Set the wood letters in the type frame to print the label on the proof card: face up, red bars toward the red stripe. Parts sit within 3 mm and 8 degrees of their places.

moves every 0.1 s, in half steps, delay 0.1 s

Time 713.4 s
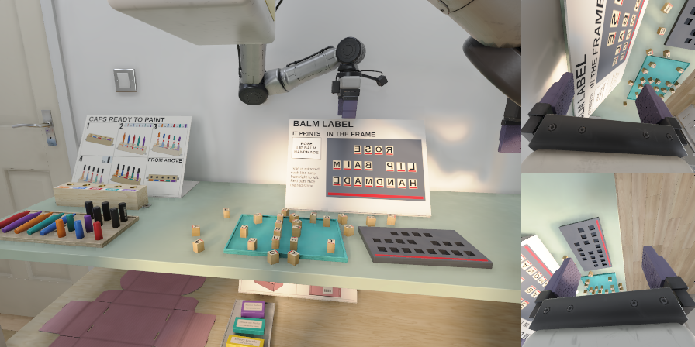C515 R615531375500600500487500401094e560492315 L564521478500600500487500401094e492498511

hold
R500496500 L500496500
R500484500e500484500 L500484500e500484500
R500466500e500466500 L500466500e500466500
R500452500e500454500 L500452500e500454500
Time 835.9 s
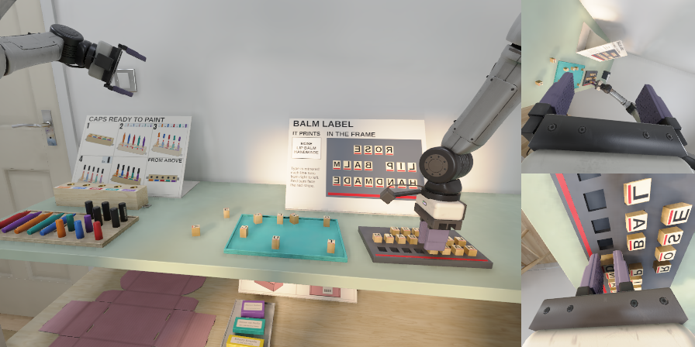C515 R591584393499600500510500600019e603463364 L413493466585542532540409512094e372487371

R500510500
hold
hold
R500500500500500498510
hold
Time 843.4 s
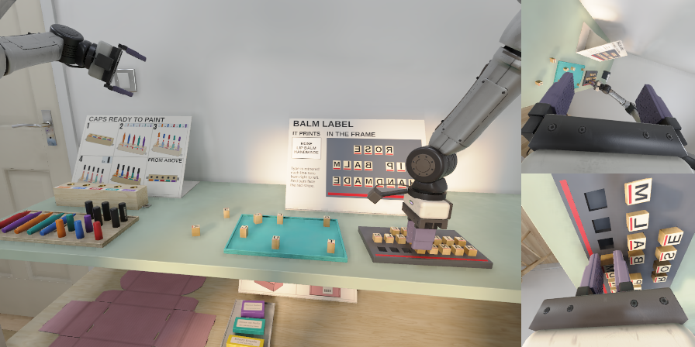C515 R584583394500600499509501600019e603464364 L413493466585542532540409512094e372486371

R500518500
R500518500
hold
hold
R500502500
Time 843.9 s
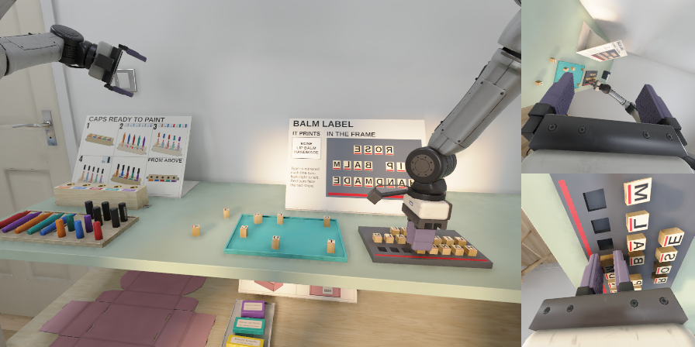C515 R584584394500600499510501600019e602464364 L413493466585542532540409512094e372487371

R500488500
R500476500
R502472500
R500482500
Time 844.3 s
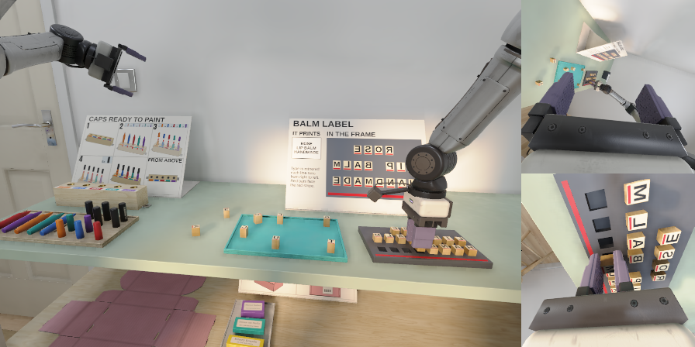C515 R584581394500600500509500600019e604461362 L413493466585542532540409512094e372487371

hold
hold
hold
R500510502501500504500
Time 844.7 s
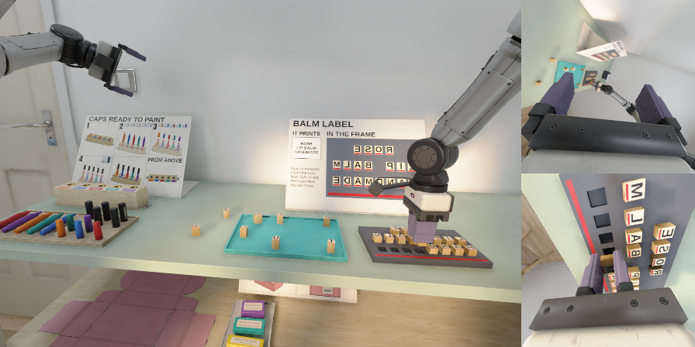C515 R584579394500600500509500600019e604461362 L413493466585542532540409512094e372487371

R500520502
R500524500
R500522498
R500520500
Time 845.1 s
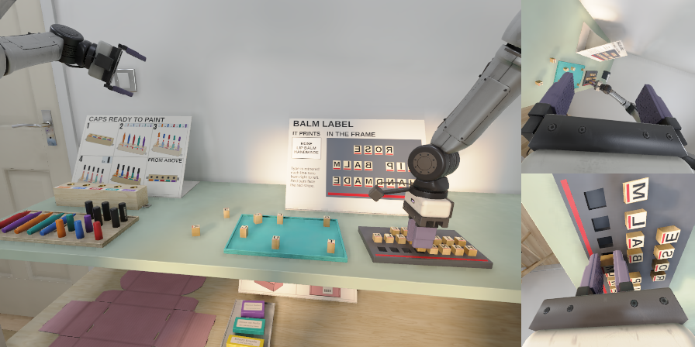C515 R584584394498600500509500600019e603463363 L413493466585542532540409512094e372487371

R500518502
hold
hold
R500516500
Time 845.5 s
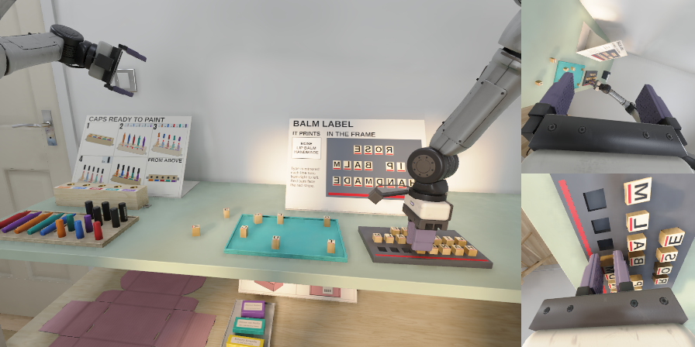C515 R584584394498600499510501600019e602464364 L413493466585542532540409512094e372486371

hold
R500514500
R500502500
R500490500
R500478502
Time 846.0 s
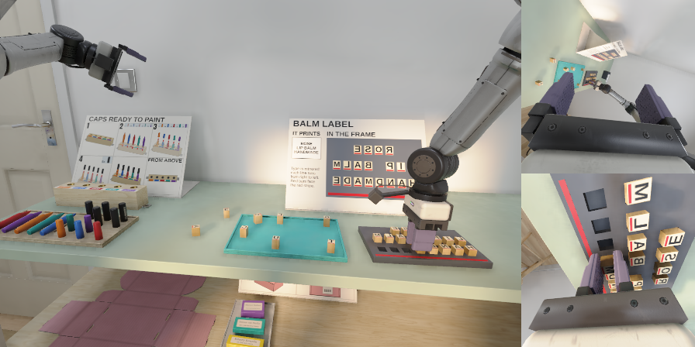C515 R584584394498600500509500600019e603463363 L413493466585542532540409512094e372487371

R502472501
R500480500
hold
R498500500500500502500
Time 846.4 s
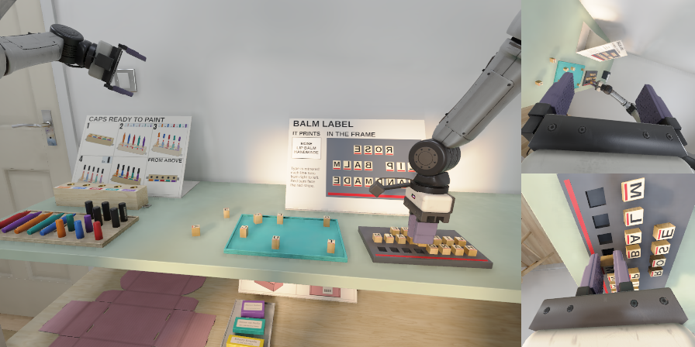C515 R585579394499600500509500600019e604460362 L413493466585542532540409512094e372487371

hold
hold
R500484498
R500470502
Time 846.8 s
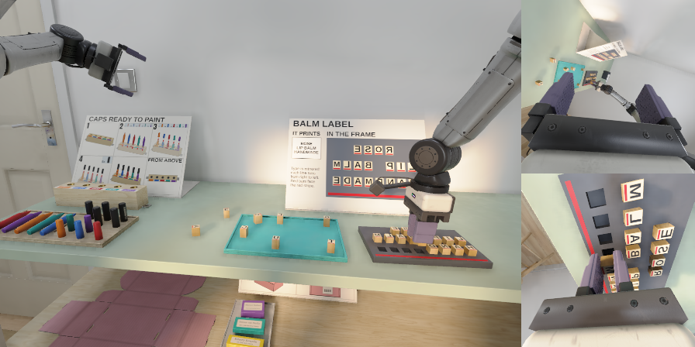C515 R584579394498600500509500600019e605460361 L413493466585542532540409512094e372487371

R503476514
R504492530
R504500557
R511500582
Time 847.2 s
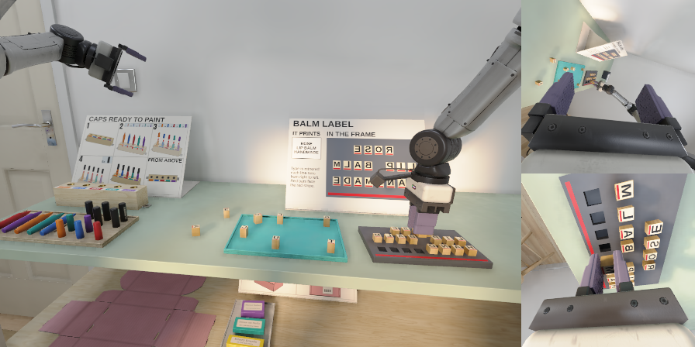C515 R585575398498600500509500600019e606459364 L413493466585542532540409512094e372487371

R513502608
R514506620500500502500e486520584
R513522614
R513536598
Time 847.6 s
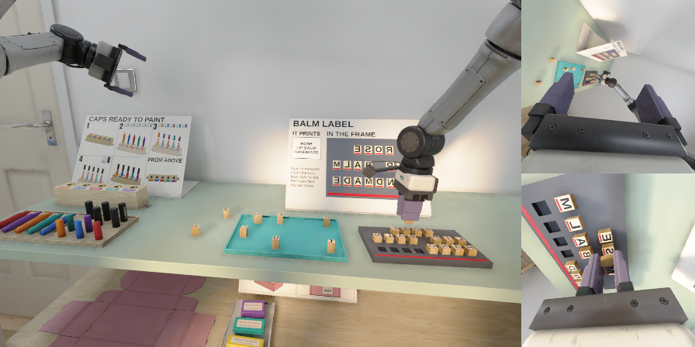C515 R588576420497600500509500600019e603463380 L413493466585542532540409512094e372487371

R505536569
R503526545500500500500
R505518519
R501516506
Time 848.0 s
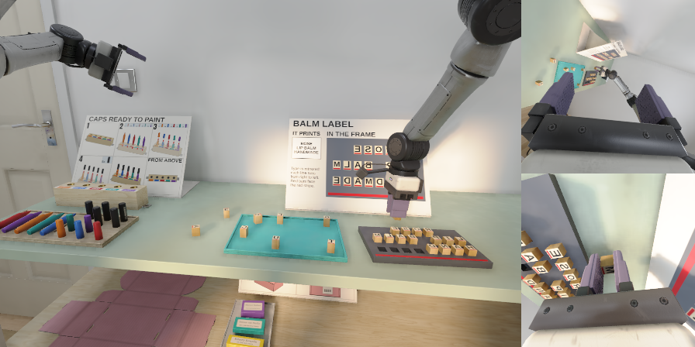C515 R589583433496600500509500600019e597469389 L413493466585542532540409512094e372487371

R500516500
R500516498
R501516498
R500512498
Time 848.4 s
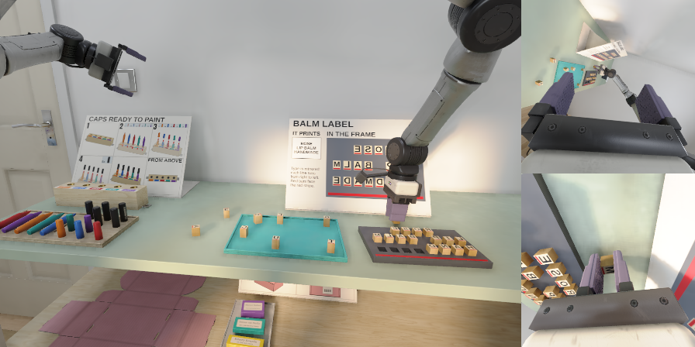C515 R589586433496600500509500600019e595472390 L413493466585542532540409512094e372487371

hold
hold
R500502500
hold
hold
R500500500500500500513
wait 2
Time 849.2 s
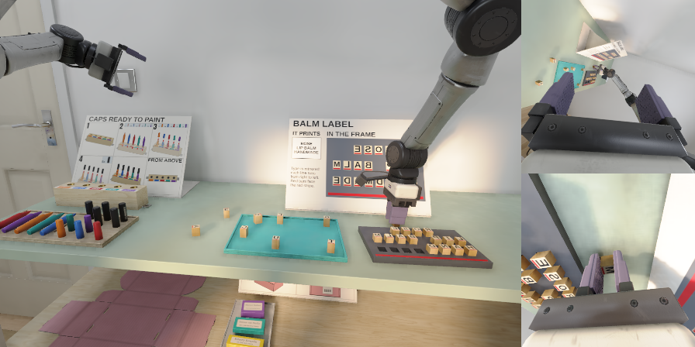C515 R589587433496600500509500600019e594472390 L413493466585542532540409512094e372487371

hold
hold
hold
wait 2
R500478500
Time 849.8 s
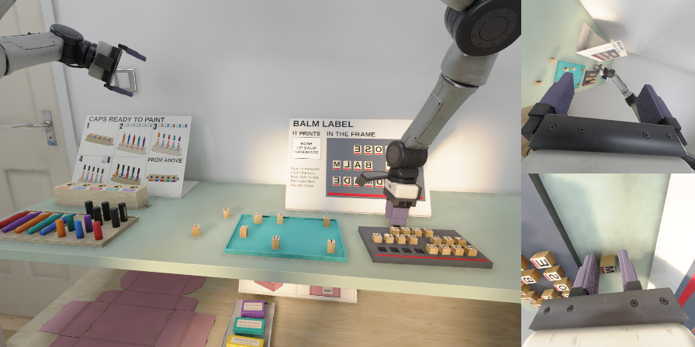C515 R589587433496600500509500600032e594472390 L413493466585542532540409512094e372487371

R500458500
R502458501500500498500
R500478500499500496500
R498496500501500496500
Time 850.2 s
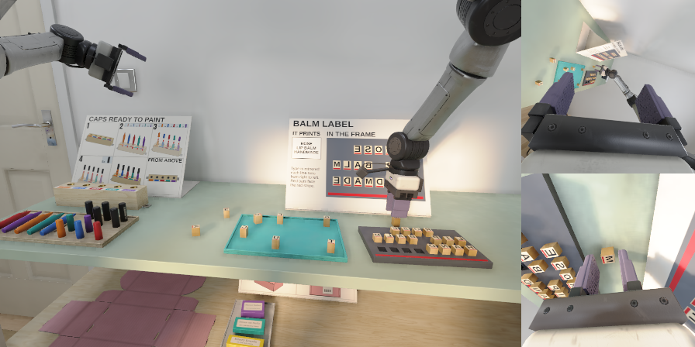C515 R589581433497600500509500600032e598467387 L413493466585542531540409512094e372487371

R500506500501500496500
R500508500
hold
hold
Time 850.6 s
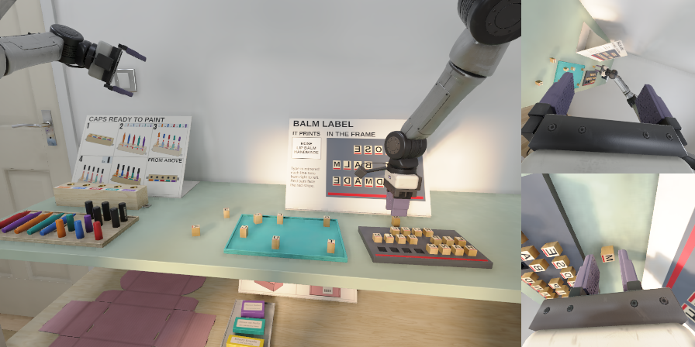C515 R589581434500600500509500600032e598468388 L413493466585542532540409512094e372487371

hold
R500516498
R500532498500500500477
R498530499
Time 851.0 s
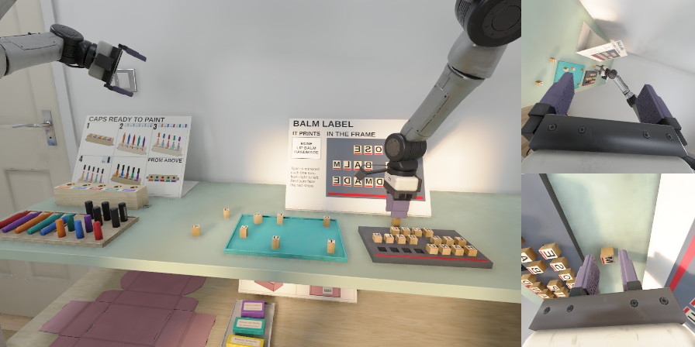C515 R589585433500600500509500600032e596470389 L413493466585542532540409512094e372487371

R500518500
hold
hold
R498500500500500500490
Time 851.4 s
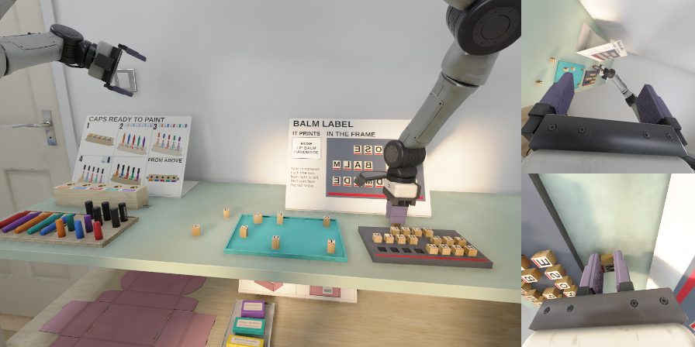C515 R589587433500600500509500600019e595472389 L413493466585542532540409512094e372487371

R498500500500500500491
R500500500500500500491
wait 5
R500478500
R500454498e529464491
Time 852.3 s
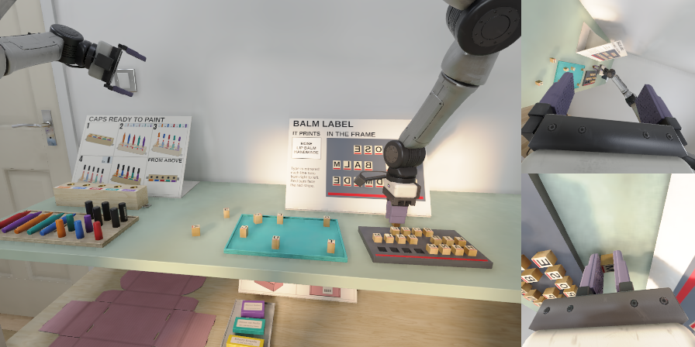C515 R589585433500600500509500600019e595471389 L413493466585542532540409512094e372487371

R501446487
R497456472
R491472442
R491484418
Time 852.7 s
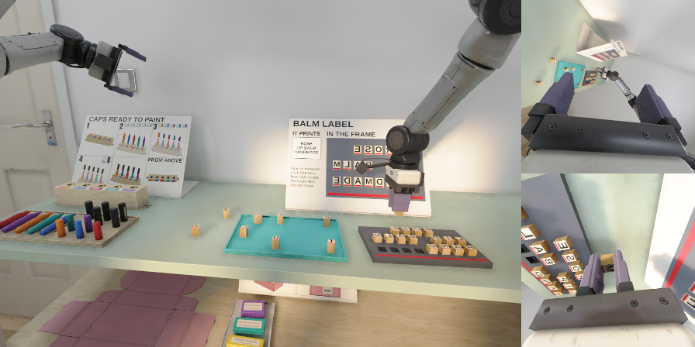C515 R588576428500600500509500600019e602463382 L413493466585542532540409512094e372486371

R489498391
R486506382
R486514388
R490518404
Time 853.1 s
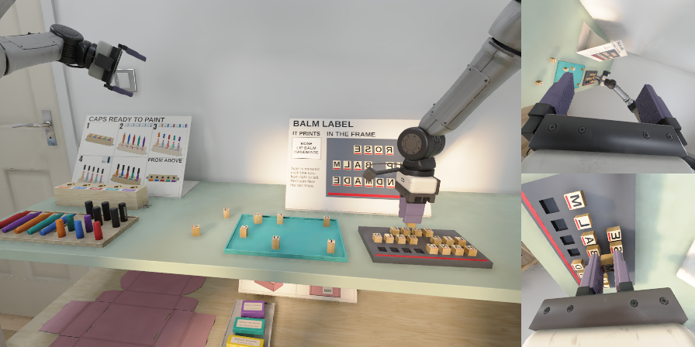C515 R586577404500600500509500600019e605460368 L413493466585542531540409512094e372486371

R493518432
R495514456
R499506482
R500502494
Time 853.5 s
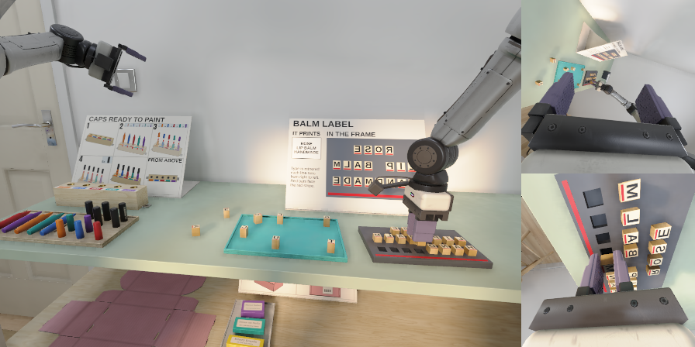C515 R585579394500600500509500600019e604460362 L413493466585542532540409512094e372486371

R500500500
hold
R498502500
R500510500
R500518500
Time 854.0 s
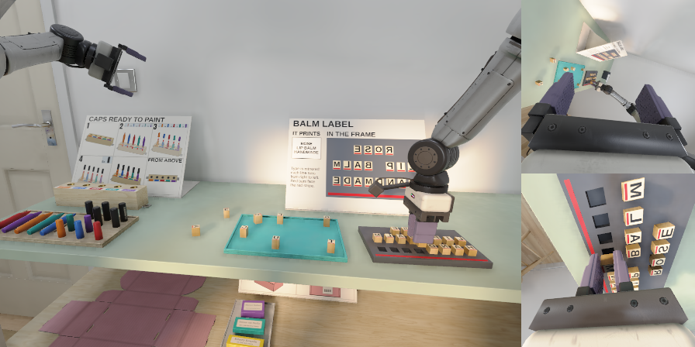C515 R585580394500600500509500600019e604461363 L413493466585542532540409512094e372486371

R500522498
R500520498
R500518500
R500516500
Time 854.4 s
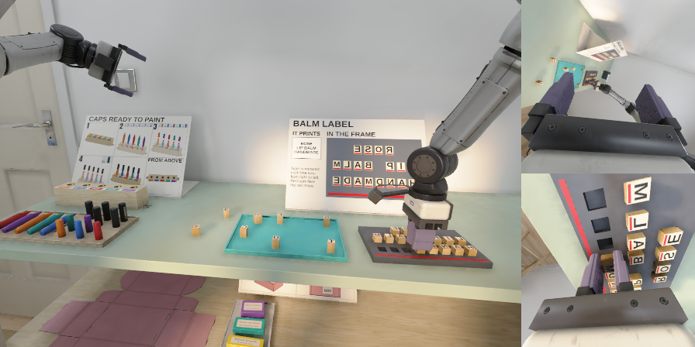C515 R585584394500600500509500600019e602464364 L413493466585542532540409512094e372486371

R500510500
R500504500
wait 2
R500500500500500500510
hold
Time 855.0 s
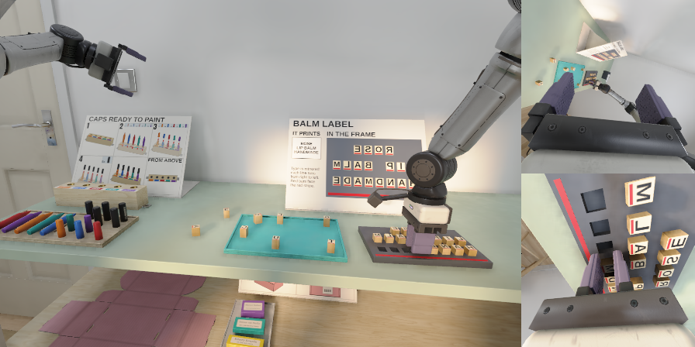C515 R584586394500600500509500600019e602465365 L413493466585542532540409512094e372486371

hold
hold
hold
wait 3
R500478500
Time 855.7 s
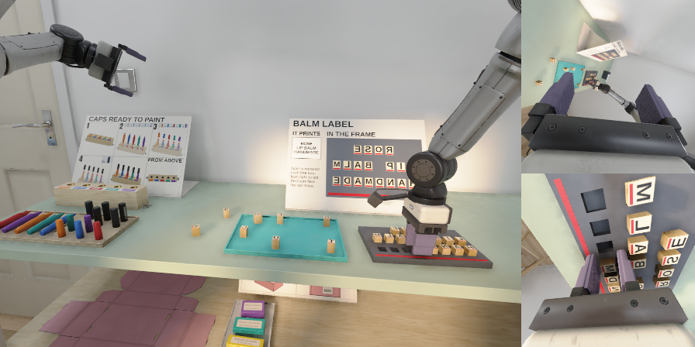C515 R585586394500600500509500600029e602465365 L413493466585542532540409512094e372486371

R498458500500500500503
R490460502500504500500
R472478505500508500500
R443494510498516500500
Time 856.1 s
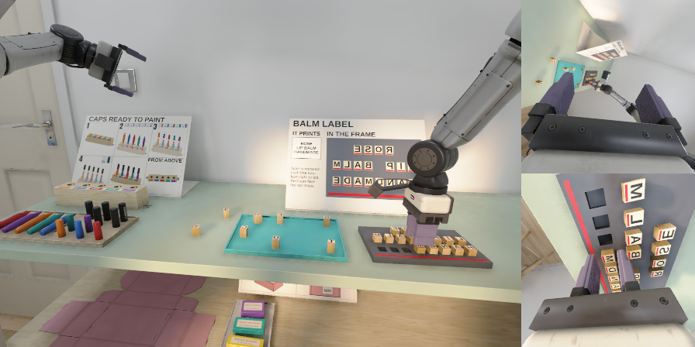C515 R583579394500600500511500599032e604461362 L413493466585542532540409512094e372486371

R418498517500522500500e485528508
R396500522500528500500
R382500524500534500500
R378502523500536500500
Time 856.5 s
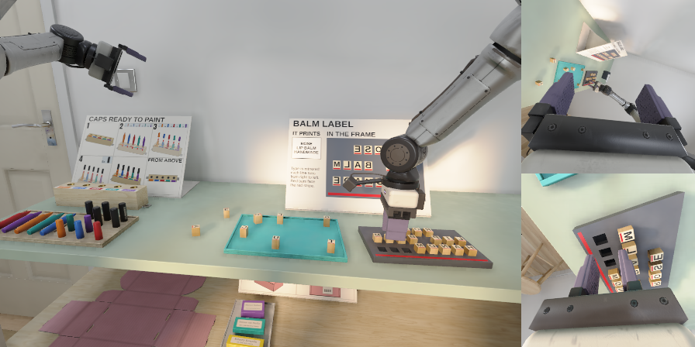C515 R565578398500600500528500596032e599469363 L413493466585542532540409512094e372487371

R378502523500536500500
R378500525500534500500
R378500525500534500500
R376500525500536500500
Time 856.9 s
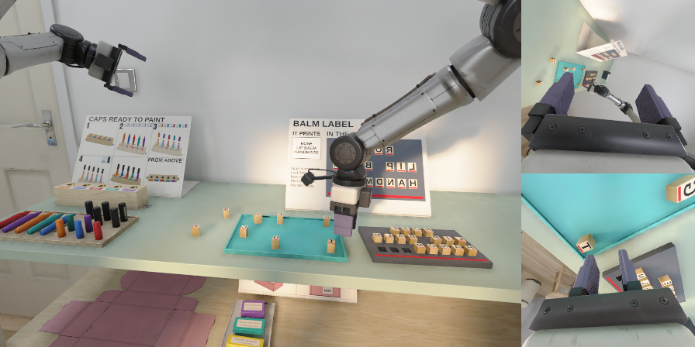C515 R540579403500600500551500586032e588482366 L413493466585542532540409512094e372487371

R376500525500536500500e429562520
R378500525500534502500e423558522
R378500525500534500500e416556519
R378500523500536500500e407556517
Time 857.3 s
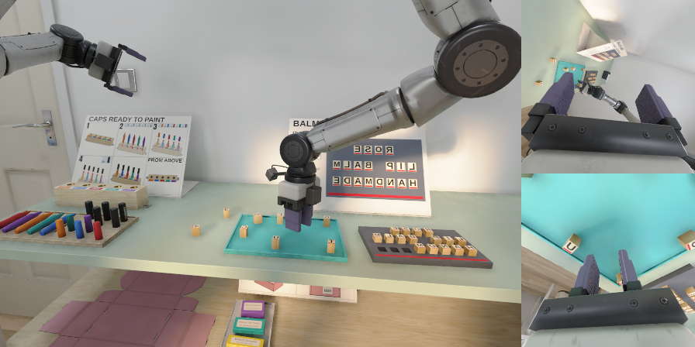C515 R514579408500600500571500570032e572495370 L413493466585542532540409512094e372487371

R376500525500536500500
R378500525500534500500
R378500525500534500500
R378500525500534500500
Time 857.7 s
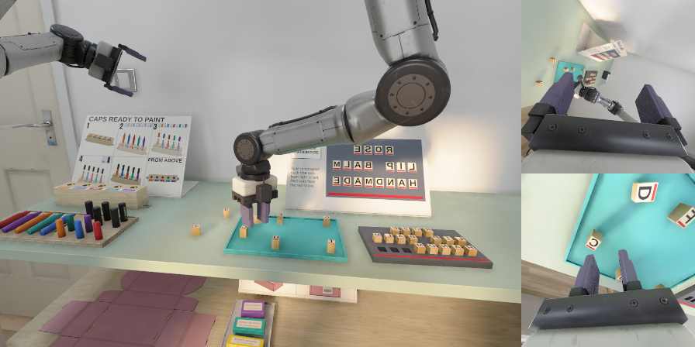C515 R489579414500600500587500550032e550505373 L413493466585542532540409512094e372487371

R380500524500534500500
R390504522502532500500e393516519
R405510518502528500500
R433512513500518500500
